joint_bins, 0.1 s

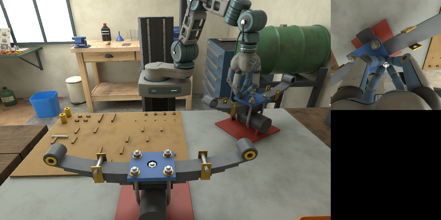R joints -67 39 18 94 -1 68 166, 470 345 166, 0 1 -100, -72 -69 0, 13, tips 0 -16 157, 17 0 156, 0 16 156, -16 0 157. Torso joints 591. Base. Camera 1216 36 487, -89 1 -46, 2 100 -2

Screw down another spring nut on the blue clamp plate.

128 128 128 128 128 128 129 0 128 128 128 128 128 128 128 128 128 128 128 128 128 128 128 128
